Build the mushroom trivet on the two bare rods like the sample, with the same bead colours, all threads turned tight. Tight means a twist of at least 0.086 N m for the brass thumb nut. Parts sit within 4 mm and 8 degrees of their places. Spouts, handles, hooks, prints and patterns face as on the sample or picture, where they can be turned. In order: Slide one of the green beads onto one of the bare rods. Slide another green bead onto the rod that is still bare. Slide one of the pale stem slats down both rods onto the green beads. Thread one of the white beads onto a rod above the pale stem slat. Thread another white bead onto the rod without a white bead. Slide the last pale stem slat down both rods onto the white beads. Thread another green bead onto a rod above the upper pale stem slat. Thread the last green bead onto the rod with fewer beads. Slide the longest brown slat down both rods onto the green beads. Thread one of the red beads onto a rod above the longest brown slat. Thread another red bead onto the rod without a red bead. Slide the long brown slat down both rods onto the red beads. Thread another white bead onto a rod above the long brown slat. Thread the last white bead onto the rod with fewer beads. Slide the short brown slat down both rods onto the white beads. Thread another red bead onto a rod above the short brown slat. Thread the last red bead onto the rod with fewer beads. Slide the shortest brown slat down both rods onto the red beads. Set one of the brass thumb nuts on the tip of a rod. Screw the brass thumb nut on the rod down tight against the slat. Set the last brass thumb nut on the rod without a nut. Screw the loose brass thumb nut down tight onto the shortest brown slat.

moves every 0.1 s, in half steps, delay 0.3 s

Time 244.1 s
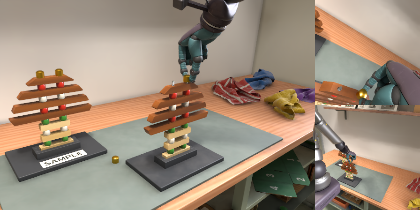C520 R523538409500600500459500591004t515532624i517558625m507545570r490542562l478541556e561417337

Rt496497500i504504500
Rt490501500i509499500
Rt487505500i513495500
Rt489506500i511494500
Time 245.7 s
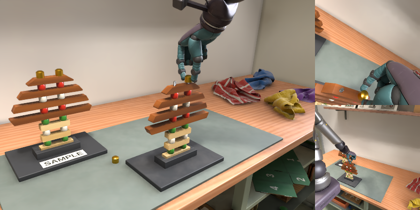C520 R523538409500600500459500591004t509532624i522558625m507545570r490542562l478541556e561417337

Rt503500500i497500500
Rt502497499i498503499
Rt501496499i499505499
Rt498497499i502504499
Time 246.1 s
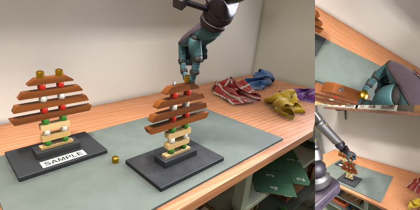C520 R523538409500600500459500591006t516531624i517559626m507545570r490542562l478541556e561417337

Rt492499500i507501500
Rt487503500i511497500
Rt487507500i512494500
Rt493508500i507493500
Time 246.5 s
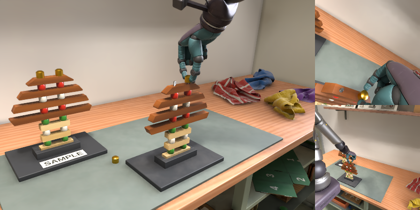C520 R523538409500600500459500591012t515527624i517564625m507545570r490542562l478541556e561417337

Rt500508500i500492499
Rt506509499i495491498
Rt508508499i495491498
Rt508505500i496495499
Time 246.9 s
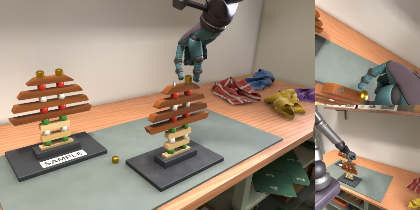C520 R523538409500600500459500591002t502534624i530557625m507545570r490542562l478541556e561417337

hold
Rt508504499i495495497
Rt509504498i495495497
Rt510505498i495495497
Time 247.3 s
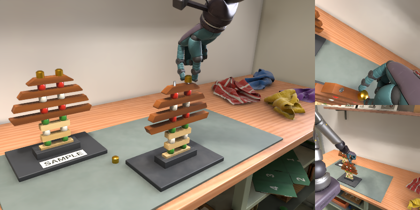C520 R523538409500600500459500591000t505536624i526555625m507545570r490542562l478541556e561417337

Rt510506498i495495498
Rt510507498i496494498
Ri497493498
hold
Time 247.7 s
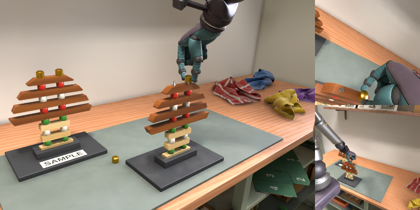C520 R523538409500600500459500591004t509532624i521558625m507545570r490542562l478541556e561417337

Rt502498500i498502500
Rt501495500i498505500
Rt500495500i500505500
Rt495498500i505503500
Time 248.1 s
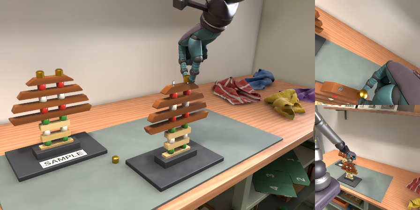C520 R523538409500600500459500591005t516532624i516559625m507545570r490542562l478541556e561417337

Rt489502500i510499500
Rt487506500i513495500
Rt490507499i509493499
Rt497508499i503492499
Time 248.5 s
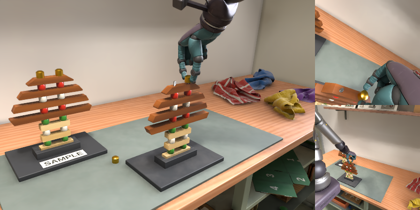C520 R523538409500600500459500591012t513527624i518564625m507545570r490542562l478541556e561417337

Rt504509499i497491498
Rt507509499i494491498
Rt508505500i496494498
Ri496495498
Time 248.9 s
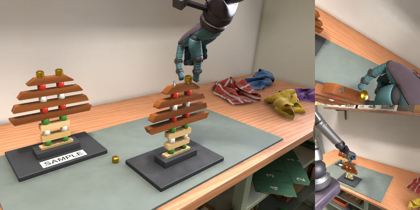C520 R523538409500600500459500591000t503535624i529556625m507545570r490542562l478541556e561417337

Rt508504499i496495498
Rt508504499i495495498
Rt509505498i495495497
Rt510505498i496495497
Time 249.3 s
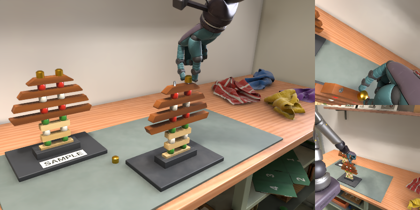C520 R523538409500600500459500591000t505536624i526555625m507545570r490542562l478541556e561417337

Rt510506498i496494497
Rt509507498i496494498
hold
Rt503498500i498502500
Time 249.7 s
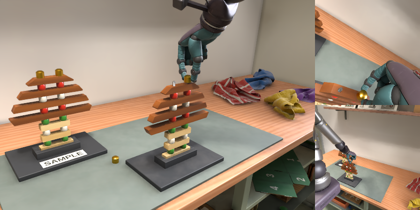C520 R523538409500600500459500591003t511533624i520558625m507545570r490542562l478541556e561417337

Rt502495500i499505500
Rt501494500i499506500
Rt497496500i503504500
Rt491500500i508500500
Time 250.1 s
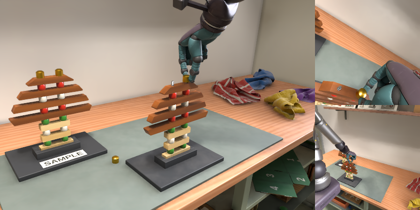C520 R523538409500600500459500591005t516532624i516559625m507545570r490542562l478541556e561417337

Rt486504500i512496500
Rt487507500i511494500
Rt494508500i505493500
Rt502509499i499492499
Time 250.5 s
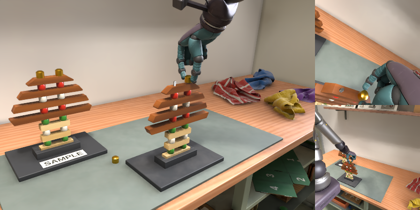C520 R523538409500600500459500591011t511527624i521563625m507545570r490542562l478541556e561417337

Rt507509499i495491498
Rt508506499i495493498
Rt508504500
Ri496495498
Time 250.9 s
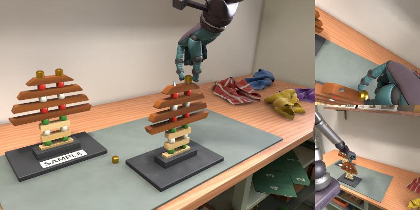C520 R523538409500600500459500591000t503536624i528555625m507545570r490542562l478541556e561417337

Rt508504499i496495497
Rt509504498i495495497
Rt510505498i495495497
Rt510506498i495494498
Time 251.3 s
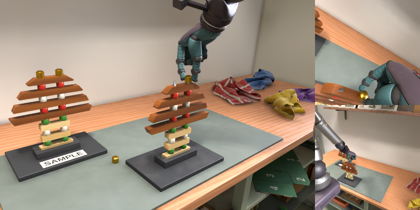C520 R523538410500600500459500591000t505535624i525556625m507545570r490542562l478541556e561417337

Rt509507498i496494498
Ri497493498
Rt503498500i497501500
Rt502496500i499504500
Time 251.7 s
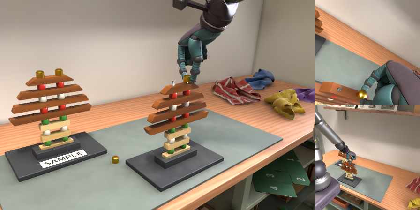C520 R523538409500600500459500591003t512533624i519558625m507545570r490542562l478541556e561417337

Rt501494500i499506500
Rt499496500i501505500
Rt494498500i506501500
R504500501t488503500i511497500
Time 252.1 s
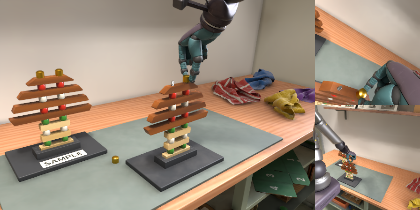C520 R523538409500600500459500591007t516530624i516561625m507545570r490542562l478541556e561417337

Rt487506500i513494500
Rt491507500i508493500
Rt499508499i501493499
Rt505509499i496491498
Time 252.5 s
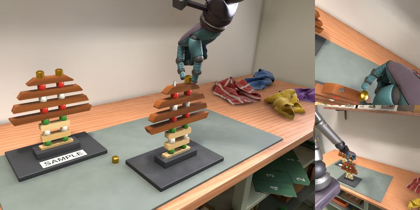C520 R523538409500600500459500591010t508528624i524562625m507545570r490542562l478541556e561417337

Rt507509499i494491498
Rt508505500i496494498
Ri496495498
Rt508504499i496495497
